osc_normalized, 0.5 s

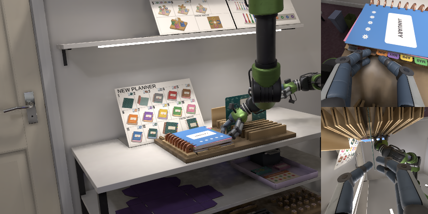R 513 -204 945, -4 98 -21, -100 -4 2, 7, tips 0 -13 145, 12 12 146, -12 11 146. L 444 133 825, -15 76 -63, 99 14 -7, 17, tips 0 17 146, 12 -16 147, -12 -17 146. Base. Camera -796 1016 1295, 89 -41 -21, -43 -90 -8

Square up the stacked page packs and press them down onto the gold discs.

[0.000, 0.000, 0.000, 0.000, 0.000, 0.000, 0.89, 0.000, 0.000, 0.000, 0.000, 0.000, 0.000, 0.000, 0.000, 0.000, -0.004, -0.007, -0.005, 0.001, 0.090, -0.057, 0.63, 0.000, 0.000, 0.000, 0.000, 0.003, -0.007, 0.000, 0.000, 0.000, 0.000, 0.000, 0.000]
